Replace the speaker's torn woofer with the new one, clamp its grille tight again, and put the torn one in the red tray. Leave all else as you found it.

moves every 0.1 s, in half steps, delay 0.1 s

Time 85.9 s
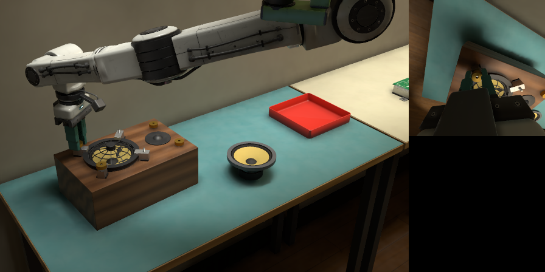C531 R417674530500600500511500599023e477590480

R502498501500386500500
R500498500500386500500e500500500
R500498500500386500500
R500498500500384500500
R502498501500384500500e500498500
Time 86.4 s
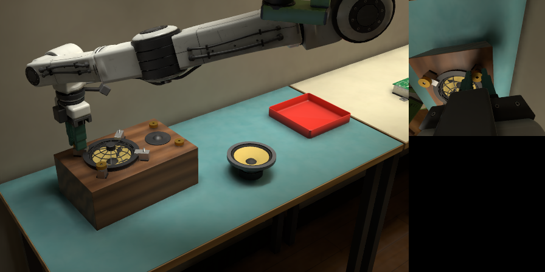C531 R417674530500600500420500559023e477590480

R502498501500386500500
R502498501500386500500e500496500
R500498500500384500500
R500498500500392500510
R500498500500428500509e500498500
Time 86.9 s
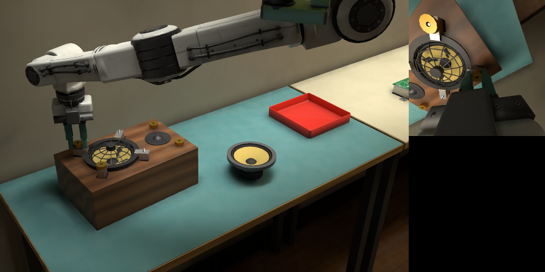C531 R417674530500600500409500460023e477590480

R500498500500468500500
R502498501500490500500
hold
hold
hold
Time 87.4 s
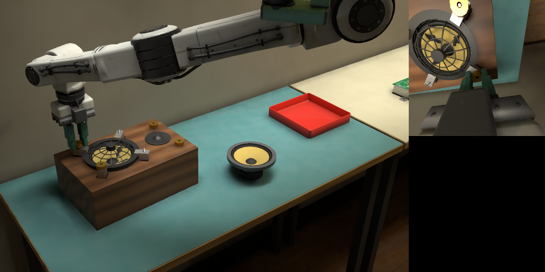C531 R417674530500600500421500439023e477589480

hold
hold
hold
hold
R500500500500546500500
R500500500500594500500
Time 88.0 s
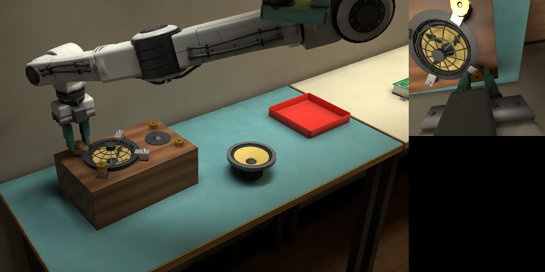C531 R417674530500600500414500449032e477589480

R500500500500614500500e500496500
R500498497500614500500
R500498500500614500500
R501500498500614500500
R500500500500614500500e500498500
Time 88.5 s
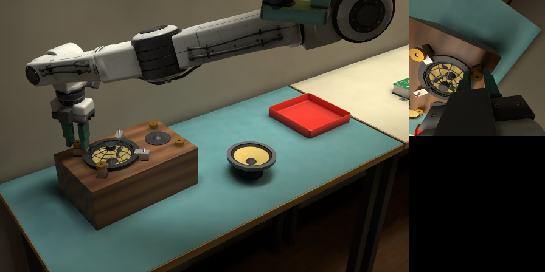C531 R417674530500600500413500549032e477590480

R500498500500614500500
R500498500500614500500
R501500498500614500500e498496499
R500500500500614500500
R502498501500614500500
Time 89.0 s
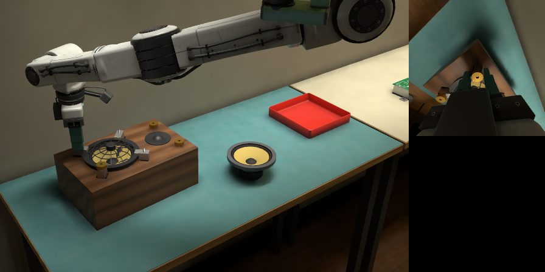C531 R417674530500600500499500600032e477589480

R503500500500614500500
R500500500500614500500
R500498500500614500500e498494503
R500498500500616500500
R498498499500616500500
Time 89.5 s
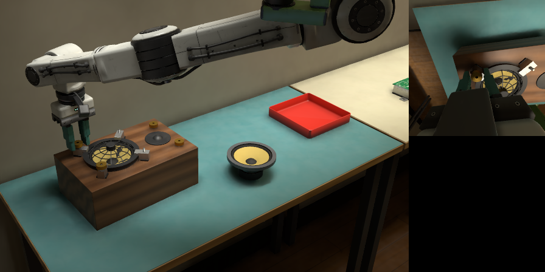C531 R417673530500600500587500550032e477589480

R502502501500614500500
R502500501502614501500
R500498500502614501500e498496499
R498498499499614502500
R500498500499614502500
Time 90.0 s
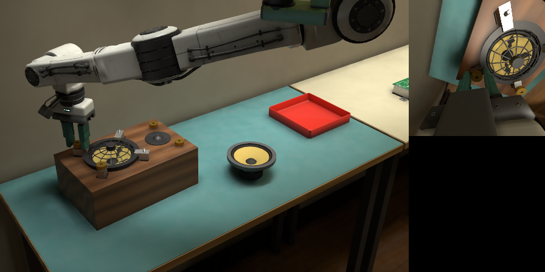C531 R417674530500600500587500450032e477589480

R503500500500614500500
R501500498500614500500e500500500
R500500500500614500500
R499498502500608500484
R500500500500572500500
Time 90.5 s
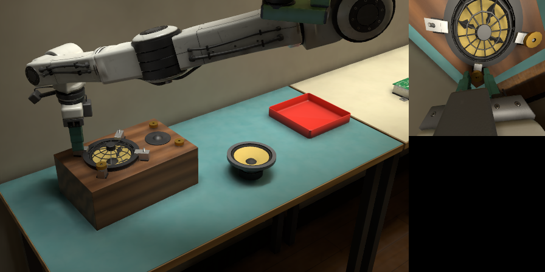C531 R417674530500600500501500400032e478590480

R500498500500532500500
hold
R501500498500494500500e498494499
R501500498500452500500e498494499
R500500500500406500500
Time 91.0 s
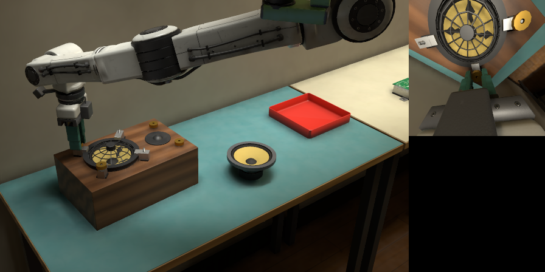C531 R417674530500600500501500400023e477589480

R500500500500382500500
R500500500500380500500e500500500
R500500500500380500490
R500500500500378500500
R500500500500378500500e500498500
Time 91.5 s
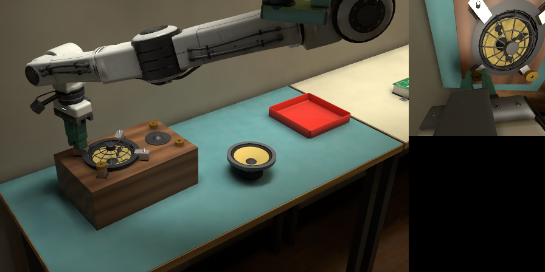C531 R417674530500600500589500455023e477590480

R500500500500380500500
R500500500500380500500
R500500500500378500500e500498500
R500500500500378500500
R500500500500380500500
